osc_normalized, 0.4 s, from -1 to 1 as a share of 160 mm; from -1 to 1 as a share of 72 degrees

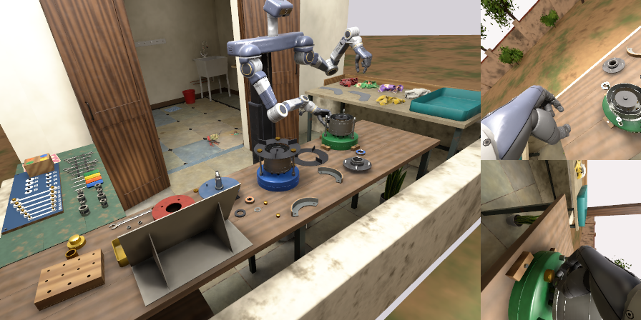R 299 227 95, 69 -7 -72, 10 100 0, 0, tips 16 37 124, 16 57 126, 6 44 74, -10 40 66, -22 39 59. L 369 409 423, 0 0 -100, -100 9 0, 16, tips 15 -25 124, 15 -68 126, 6 -44 75, -10 -40 66, -22 -39 60. Base. Camera 1405 -1134 782, -76 45 -47, 55 83 -9

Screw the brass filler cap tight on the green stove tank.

[-0.006, -0.013, -0.047, -0.002, 0.002, 0.430, 1.00, 0.000, 0.000, 0.000, 0.000, 0.000, 0.000, 0.000, 0.000, 0.000, 0.000, 0.000, 0.000, 0.000, 0.000, 0.000, 0.002, 0.003, -0.002, 0.000, 0.000, 0.000, 0.67, 0.000, 0.000, 0.000, 0.000, 0.000, 0.000, 0.000, 0.000, 0.000, 0.000, 0.000, 0.000, 0.000, 0.000, 0.000, 0.000, 0.000, 0.000]
